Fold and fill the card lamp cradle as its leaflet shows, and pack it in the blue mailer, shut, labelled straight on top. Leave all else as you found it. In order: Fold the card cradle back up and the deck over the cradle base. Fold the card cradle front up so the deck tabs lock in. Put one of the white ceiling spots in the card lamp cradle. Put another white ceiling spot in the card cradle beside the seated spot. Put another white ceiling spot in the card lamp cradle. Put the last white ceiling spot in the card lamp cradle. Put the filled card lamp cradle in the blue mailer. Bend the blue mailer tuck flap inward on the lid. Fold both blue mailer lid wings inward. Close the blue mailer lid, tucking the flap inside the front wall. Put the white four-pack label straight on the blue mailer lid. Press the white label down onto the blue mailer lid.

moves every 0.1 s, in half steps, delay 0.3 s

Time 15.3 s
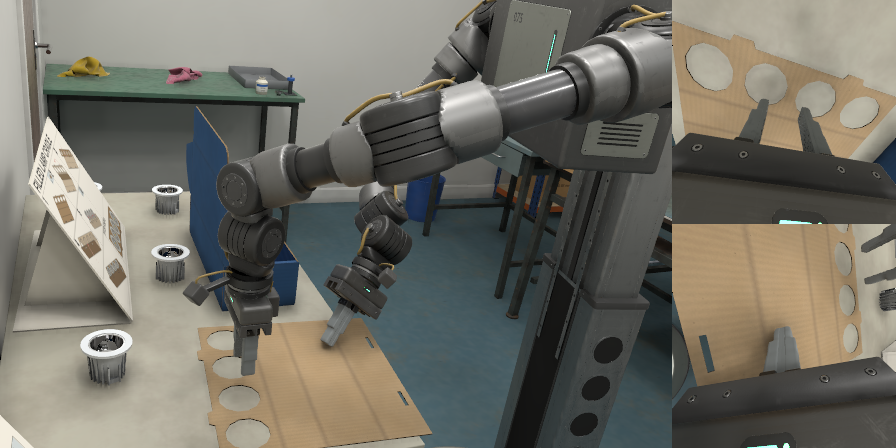C522 R511657492457573446427437472000e530595596 L479649459501600500464500593040e525548438

R561484485500506500500 L490534509
R586494483 L498530504499504502500
R588498484 L500524500
R576506485 L501516498
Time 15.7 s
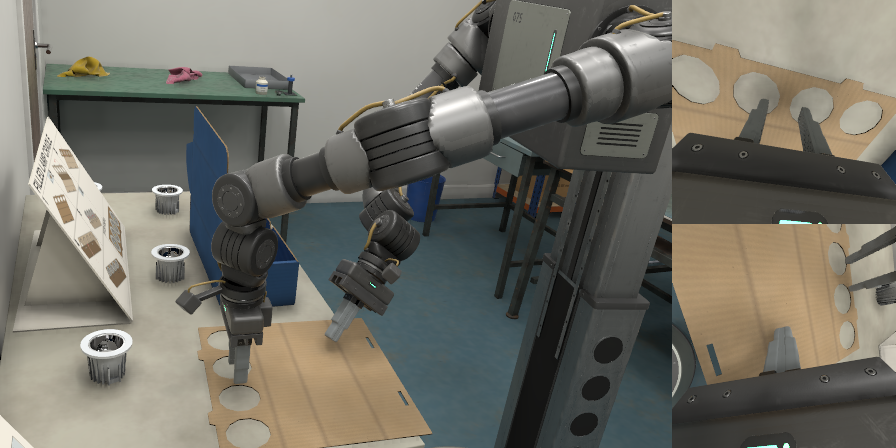C522 R514654491455574450425438477000e530595594 L476655461501600501470500595040e525551444

R562514488
R534520493
R512522498
R503514499
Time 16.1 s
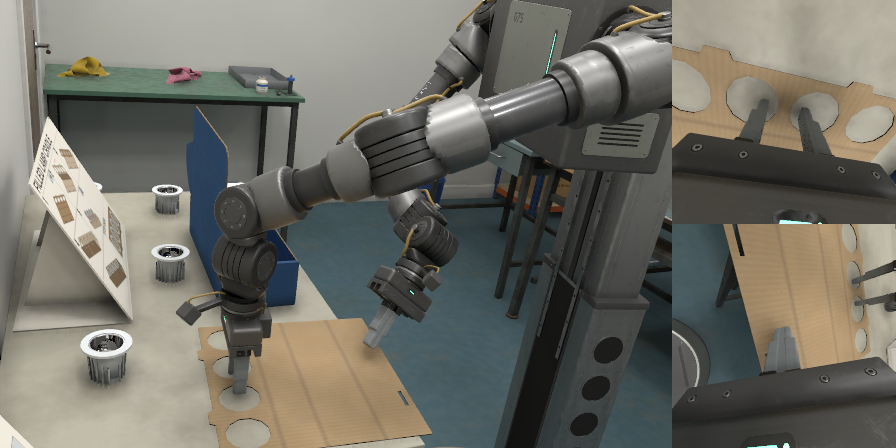C522 R531654488455574450425438477000e533597588 L476659461500600500471500596040e525555448

L499500502500500500472
hold
hold
hold
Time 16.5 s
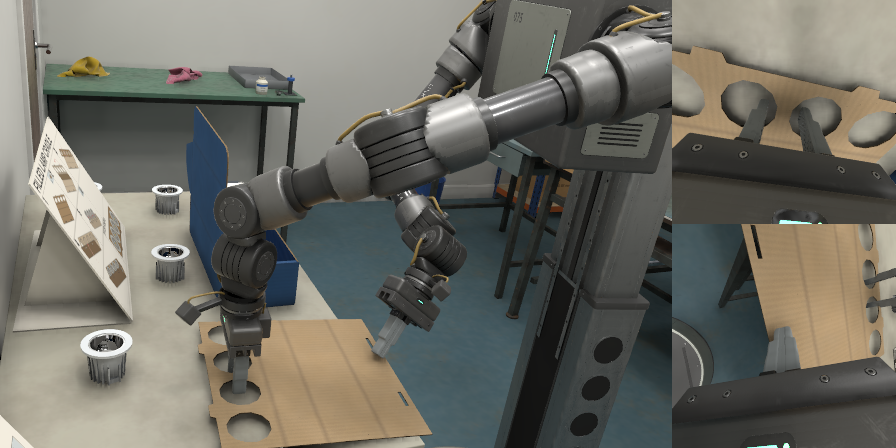C522 R534657487454574450425438477000e535597585 L476659461500600500471500596040e525555448

hold
hold
R495498502 L500500500500500500492
R472482505
R442466512
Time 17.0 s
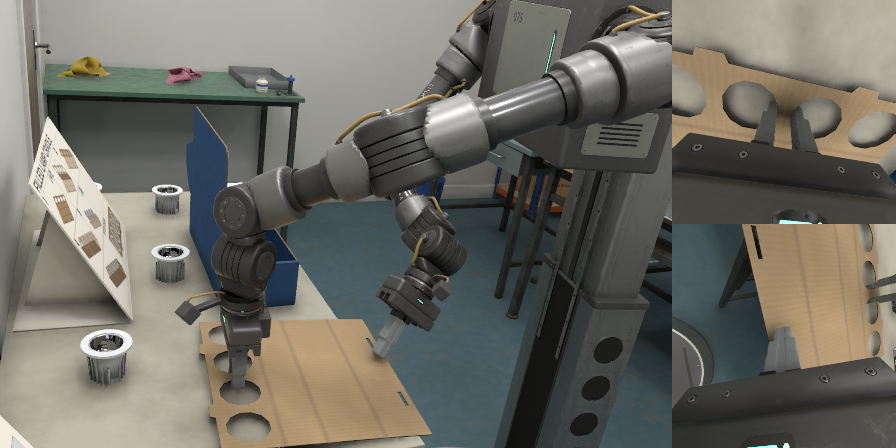C522 R534657487455574450425438477000e535597585 L476659461500600500471500596019e525555448

R417468516
R406482520e482490542
R414506517
R433522513
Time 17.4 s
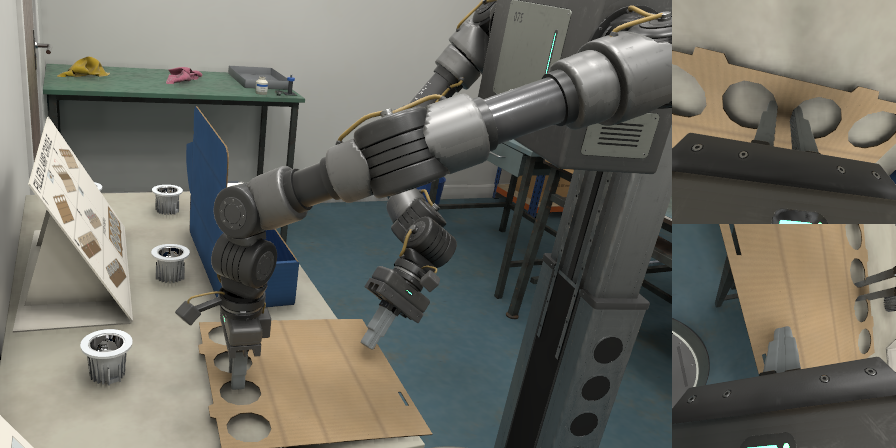C522 R527653488455574450425438477000e533597588 L476659461500600500471500596018e525555448

R466532507
R488532503 L503500499499500502500
R500522500 L504488500496500514500
L504472500492500529500e524488406
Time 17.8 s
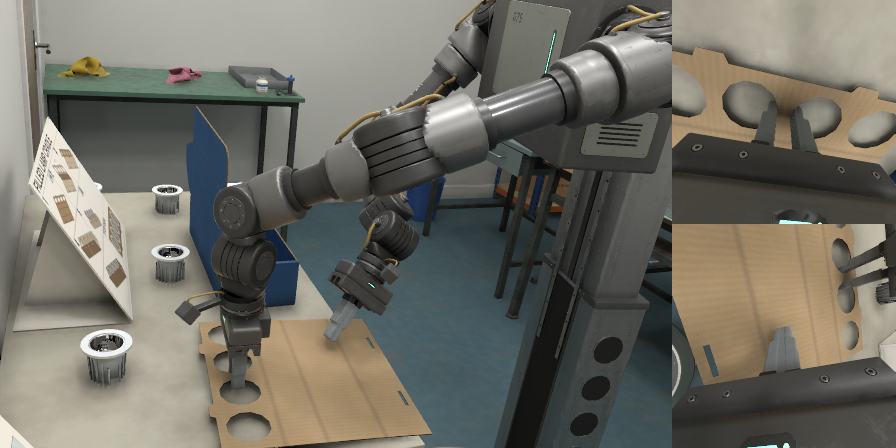C522 R511655491455574450425438477000e531595594 L476659462500600500471500596018e525555448

R500510500 L506458501490500539500e532488396
L510456502488500543500
L515456506490500544500
L518456508490502544500
